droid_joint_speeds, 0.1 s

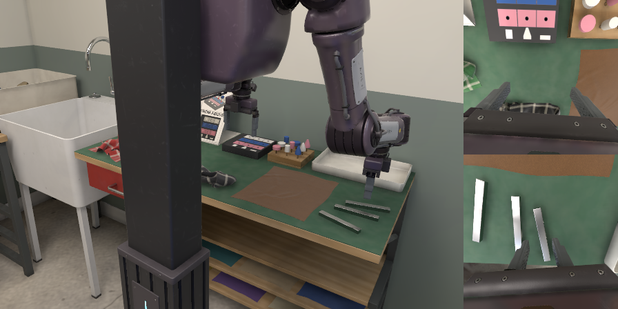R joints 15 9 1 67 -46 -79 -59, 501 -246 879, 0 0 -100, 98 19 0, 41. L joints 15 1 3 80 0 -95 -3, 531 248 961, 0 0 -100, 0 -100 0, 110. Torso joints 945. Base. Camera -565 -488 1404, 76 53 -38, 58 -81 2

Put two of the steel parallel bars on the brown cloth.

[-0.02, 0.08, -0.06, 0.01, -0.07, 0.15, -0.13, 0.63, -0.01, 0.00, 0.00, 0.01, 0.00, 0.00, 0.00, 0.00, 0.000, 0.000, 0.000, 0.00]
